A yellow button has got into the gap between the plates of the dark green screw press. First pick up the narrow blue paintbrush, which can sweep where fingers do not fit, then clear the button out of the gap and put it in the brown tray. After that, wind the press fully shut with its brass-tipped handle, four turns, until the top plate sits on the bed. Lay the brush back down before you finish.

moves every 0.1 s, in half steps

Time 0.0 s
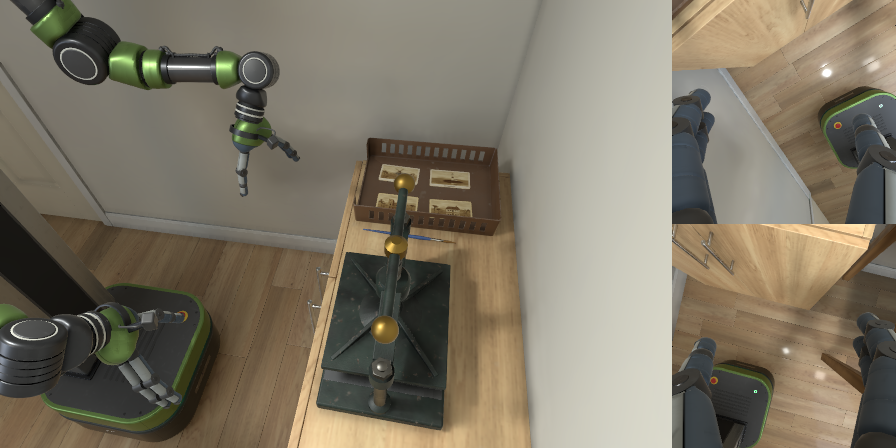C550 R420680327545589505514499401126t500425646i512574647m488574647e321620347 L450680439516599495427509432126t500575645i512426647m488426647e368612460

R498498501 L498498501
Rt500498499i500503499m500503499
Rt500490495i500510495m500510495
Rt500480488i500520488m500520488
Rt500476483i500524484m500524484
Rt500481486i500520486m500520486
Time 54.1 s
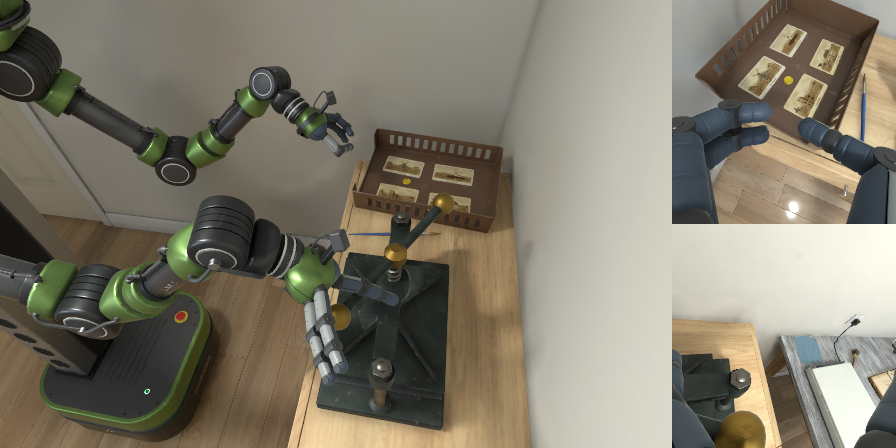C550 R505638315571534438460447426126t500401629i512602629m488602629e389664345 L500679460576564509513499401023t500520629i512481631m488481631e385693467

R420512625t500494495
R455512646t500493494
R496510653t500492493
R533508650
R558506628t500494494
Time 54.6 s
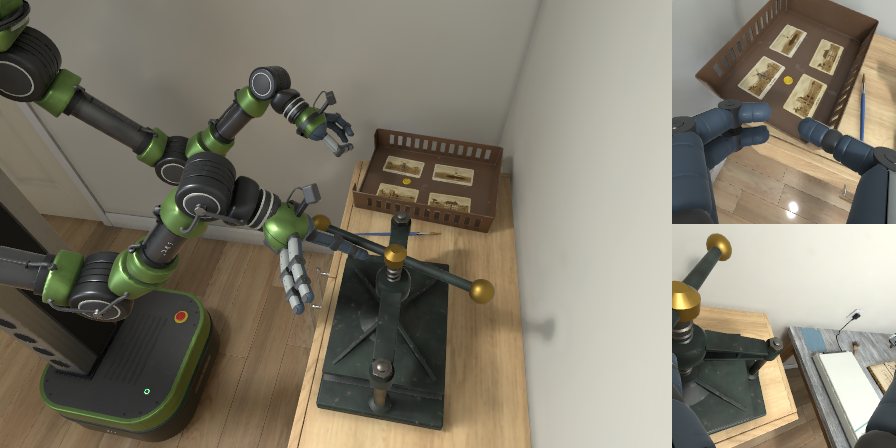C550 R496640340570533437460445427126t500397627i512602629m488602629e386669359 L500678459576564509513499401023t500520629i512481631m488481631e385693467

R571504600
R558502564
R536500534
hold
R501498504 L497498499
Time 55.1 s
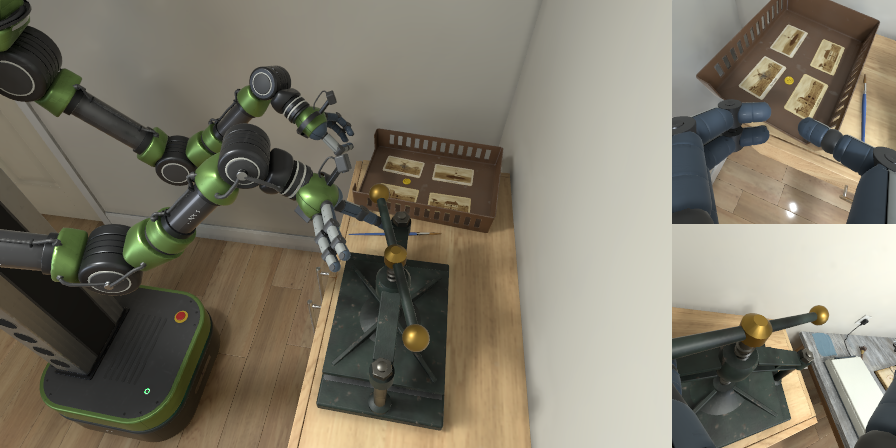C550 R506640353570534437461444427126t500397627i512602629m488602629e390661365 L500678460576564509513499401023t500520629i512481631m488481631e385693467

L497498499
hold
R498498501 Lt500502500i500498500m500498500
R516498503 Lt500510500i500490500m500490500
R543500506 Lt500518508i500481508m500482508
R576500498 Lt500523516i500475516m500476516
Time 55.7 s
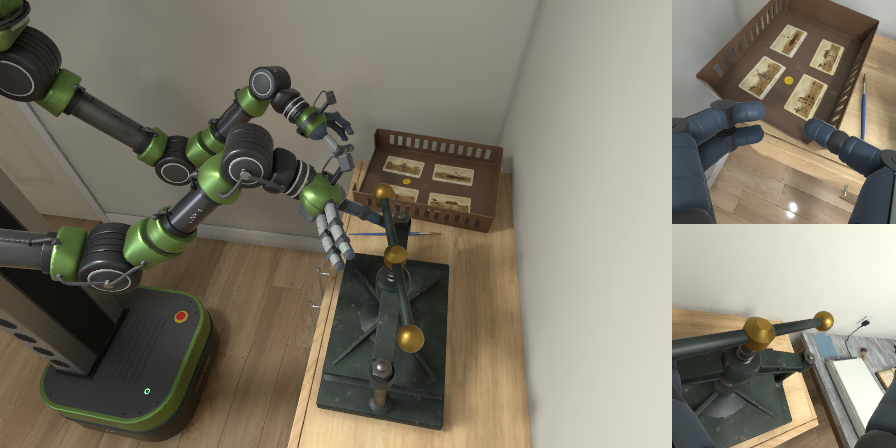C550 R508640353571534438462444426126t500397627i512602629m488602629e391659366 L500678460576564509513499401039t500529631i512473632m488472633e385693467

R606500482 Lt500525514i500473514m500473514
R613500454 Lt500527508i500477507m500477507
R606500423 Lt500528502i500476502m500476502
R579500395t500495495 Lt500520501i500482501m500482501
R550502369
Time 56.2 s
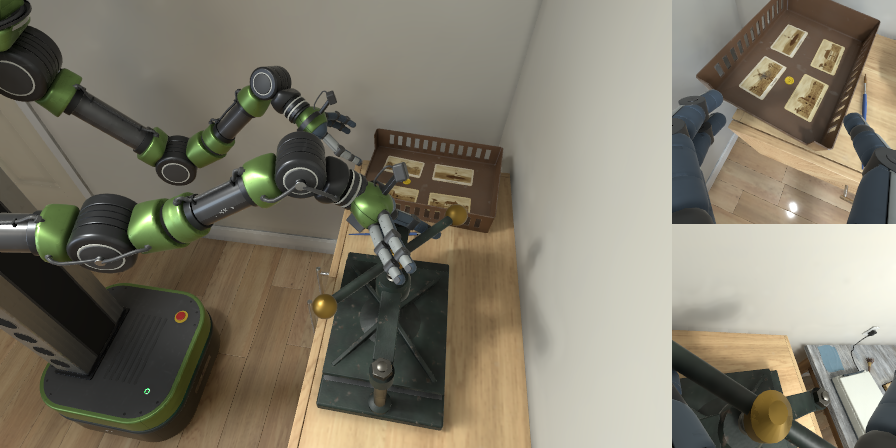C550 R529641345570534438462444427126t500396626i512602629m488602629e399636361 L500679460576564509513499401119t500570646i512433647m488434647e385693467

R513502355 Lt500505500i500493500m500492500
R479502348
R441504355t500498498
R409506373 L497496497
R380510403t500499499 L497496497
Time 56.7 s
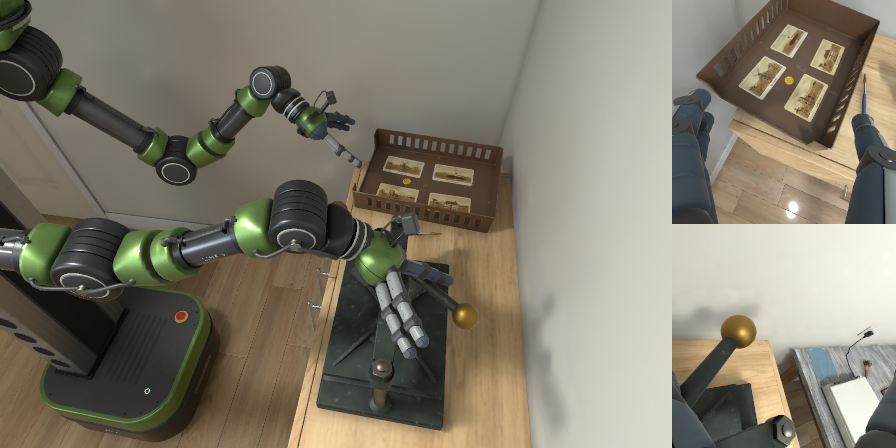C550 R526640320570534438460446426126t500394624i512602629m488602629e398641348 L500678460576564509513499401126t500575646i512426647m488425647e385693467

R362514442 L497498499
R356514484t500501501
R357516527t500502502
R373516566 L498498501
R394512600t500502501
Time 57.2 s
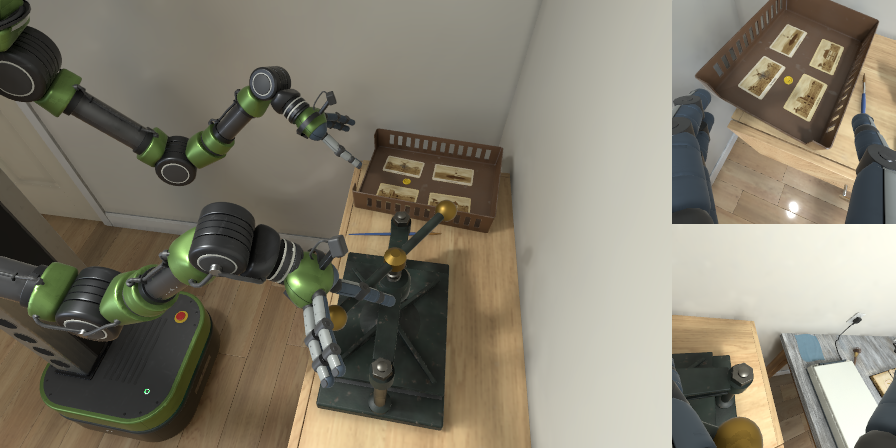C550 R502641316570534438460446426126t500396626i512602629m488602629e388666345 L500678460576564509513499401126t500575646i512426647m488425647e385693467

R425510627
R459510645 L498498501
R499510649
R536508644t500496496
R572504627t500494495
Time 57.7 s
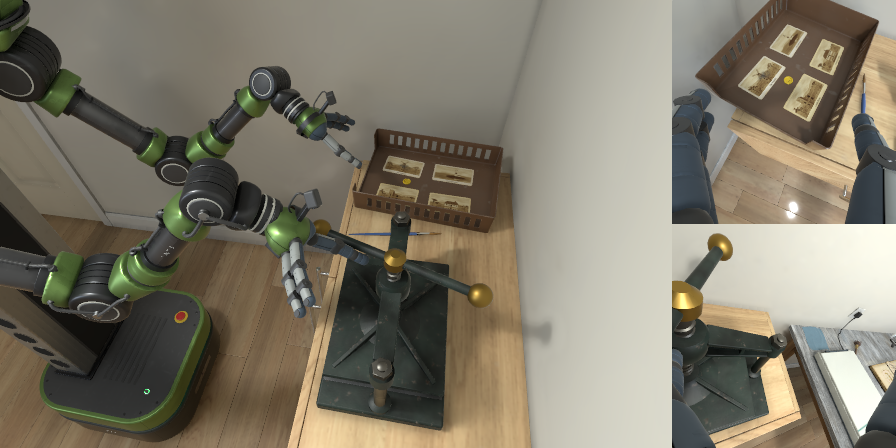C550 R496643340570533437460445427126t500401630i512602629m488602629e385671359 L500678460576564509513499401126t500575646i512426647m488425647e385693467

R599502602t500493494
R620502565t500493494
R631502527t500494495
R626502484t500495495
R616502445
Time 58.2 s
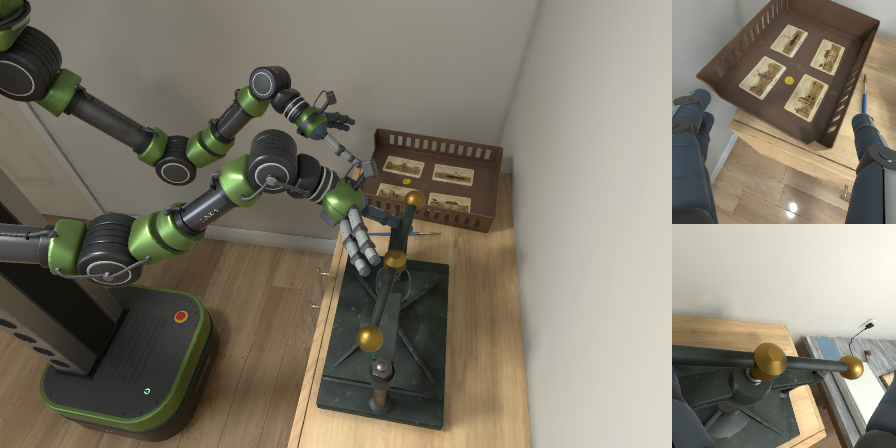C550 R519643352570534437461444427126t500394624i512602629m488602629e394651365 L500678460576564509513499401126t500575646i512426647m488425647e385693467

R592502409
R565502381t500498498 L497498497
R530502359
R494504349 L496496499
R457504352t500499499
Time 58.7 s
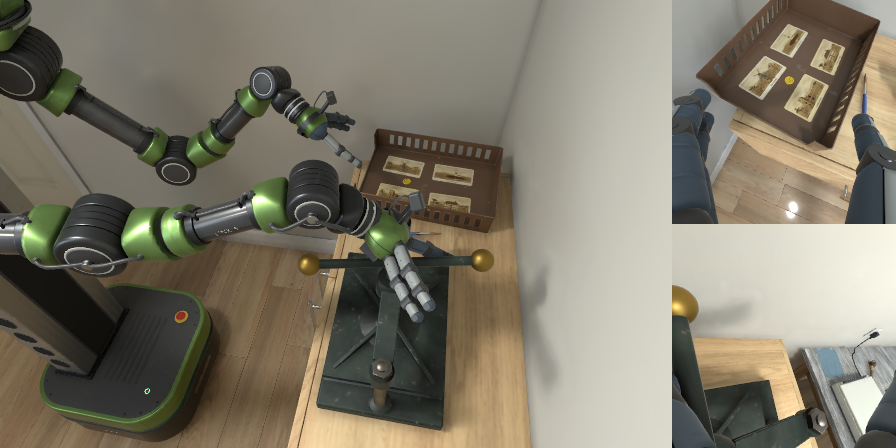C550 R532644335571534438461444426126t500395625i512602629m488602629e400632354 L500679460576564509513499401126t500575646i512426647m488425647e385693467

R421506365t500500499
R391510388t500501500 L498496494
R368514425 L499498498
R358516467
R354516509 L498498501
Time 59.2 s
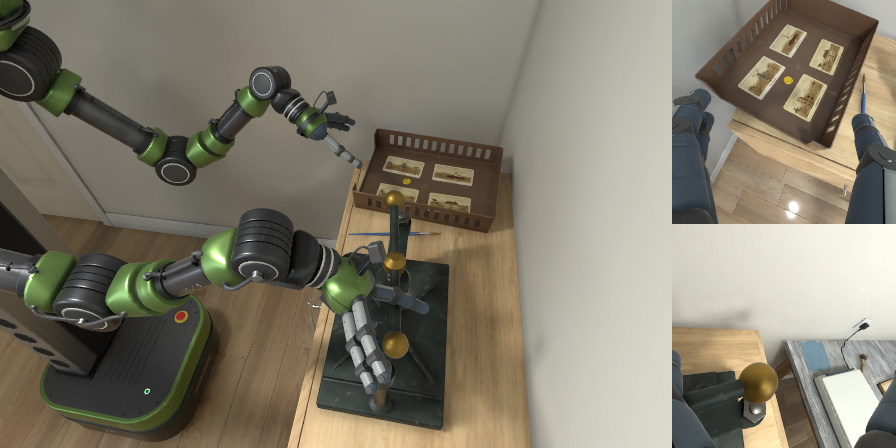C550 R517643314571534438460447426126t500400629i512602629m488602629e392657344 L500678460576564509512499401126t500575646i512426647m488425647e385693467

R365516549t500495495
R382516586t500494495
R410514616t500493494
R444512638t500493494
R482510649t500495495 L498498501
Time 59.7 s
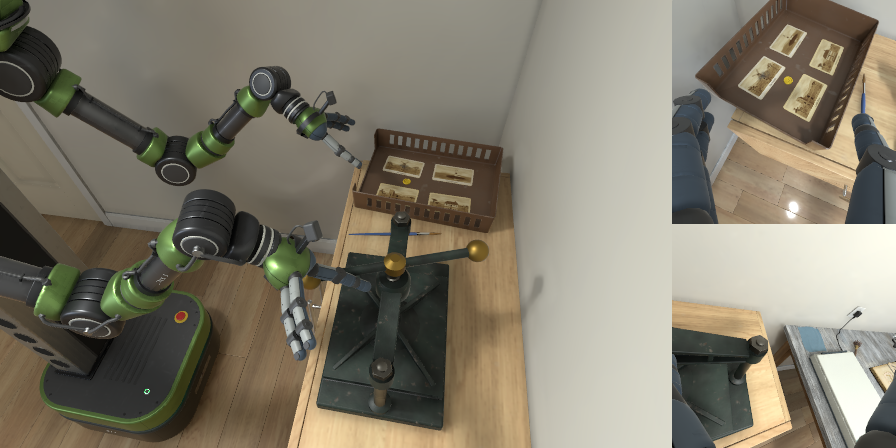C550 R495645327570534437460446426126t500397626i512602629m488602629e383673351 L500678460576564509513499401126t500575646i512426647m488425647e385693467

R521508650
R549506635
R568504609t500495495
R572502580
R570502551
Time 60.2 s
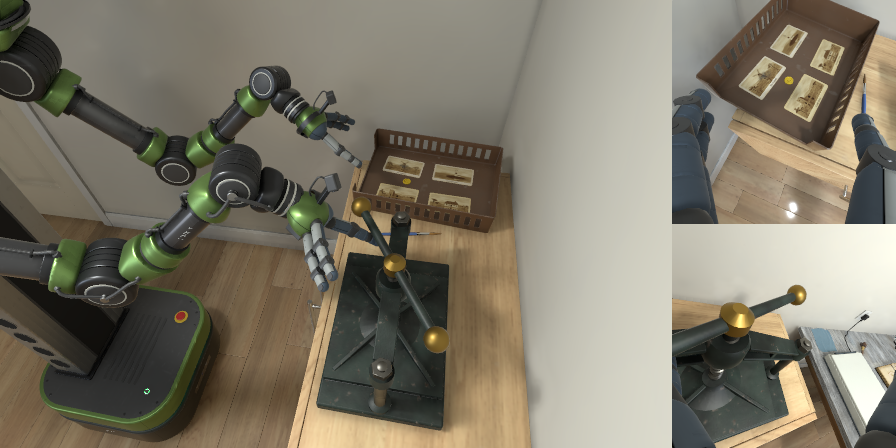C550 R503646350570534437461444427126t500397627i512602629m488602629e387667364 L500678460576564509513499401126t500575646i512426647m488425647e385693467

R560500531
R548500514
R538500505 L497498499
R532498501
R525498497
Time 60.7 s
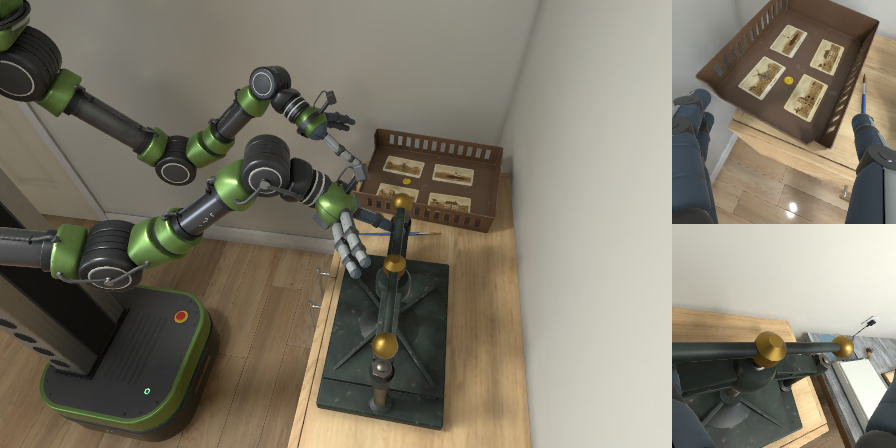C550 R513647354570534438462444427126t500396626i512602629m488602629e391658366 L500678460576564509513499401126t500575646i512426647m488425647e385693467

hold
hold
Rt500497497
hold
Rt500498498
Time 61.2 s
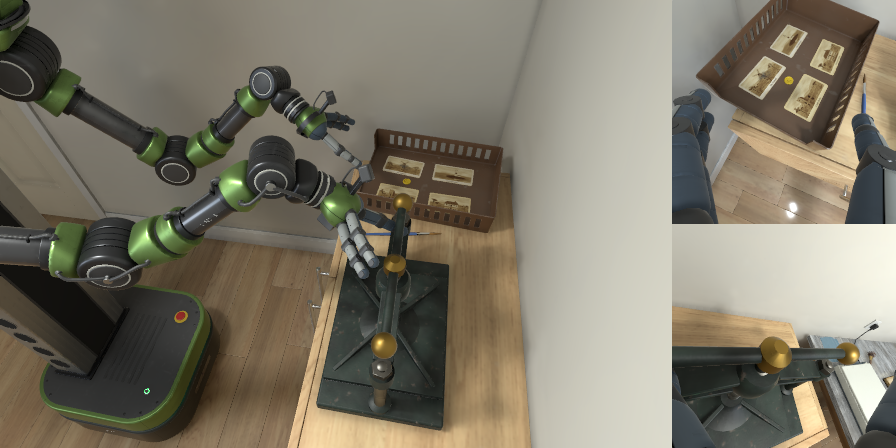C550 R515647354572534439464443426126t500395625i512602629m488602629e392657365 L500678460576564509513499401126t500575646i512426647m488425647e385693467

Rt500499499 L497498499
R492492495t500500499
R473492491t500501501
R448492485
R421490476t500500499
R402490463
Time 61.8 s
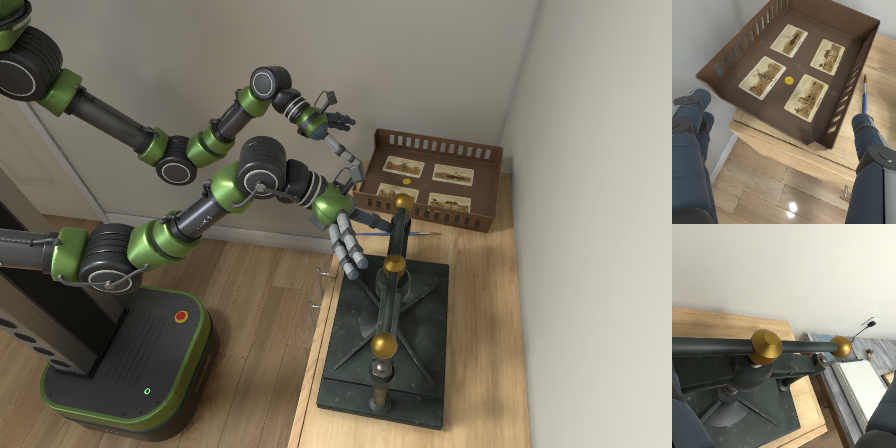C550 R510646353571534438462444426126t500396626i512602629m488602629e390662365 L500679460576564509513499401126t500575646i512426647m488425647e385693467

R392490448t500501501
R391488435 L497498499
R390486427
R391484423
R391484423
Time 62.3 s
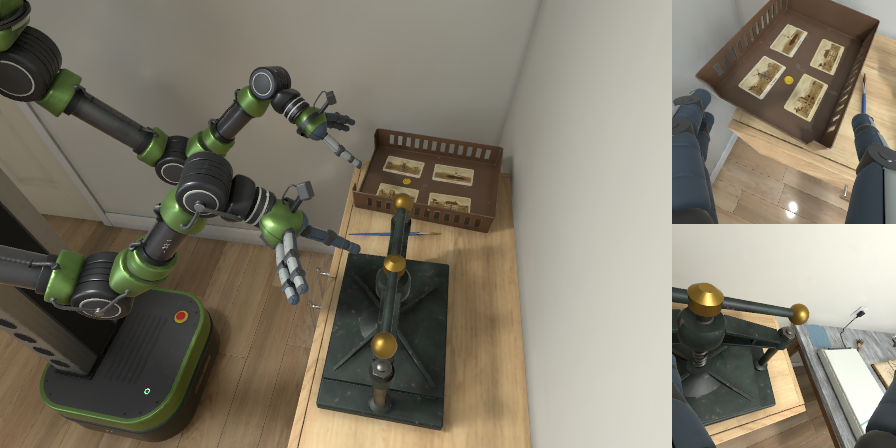C550 R492644343571534438461445426126t500397627i512602629m488602629e381675359 L500679460576564509513499401126t500575646i512426647m488425647e385693467

R397484427
R408486436
R431490451
R457494469
hold
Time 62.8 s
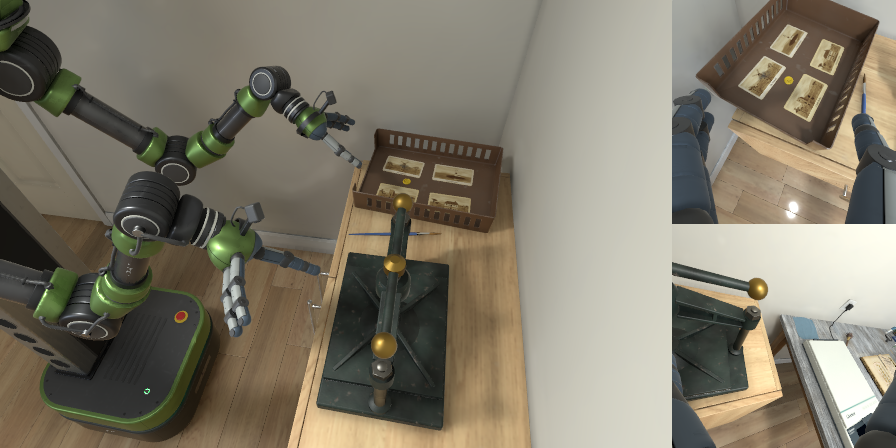C550 R475642331571534438461445426126t500397627i512602629m488602629e376682353 L500678460576564509513499401126t500575646i512426647m488425647e385693467

hold
hold
hold
hold
hold
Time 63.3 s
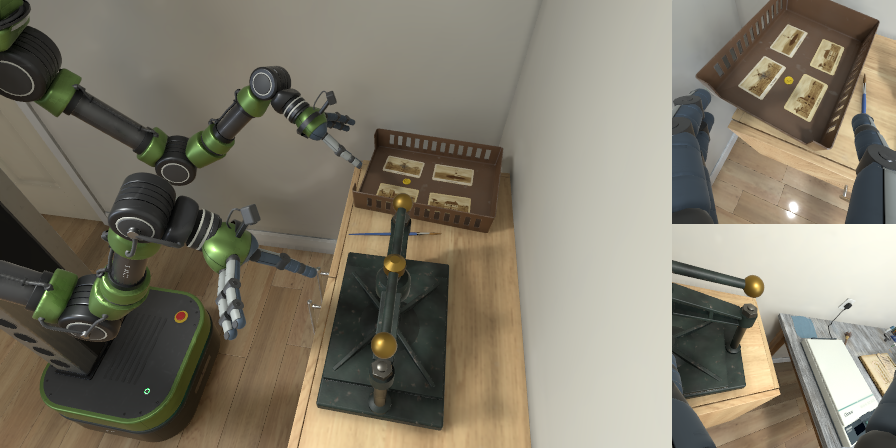C550 R474642330570534438461445426126t500397627i512602629m488602629e376682353 L500678460576564509513499401126t500575646i512426647m488425647e385693467

hold
hold
hold
hold
hold
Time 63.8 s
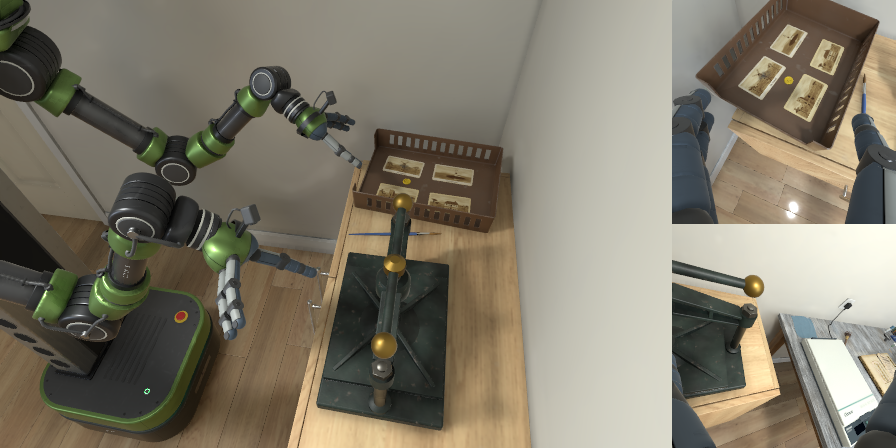C550 R474642330570534438461445426126t500397627i512602629m488602629e376682353 L500678460576564509513499401126t500575646i512426647m488425647e385693467

done
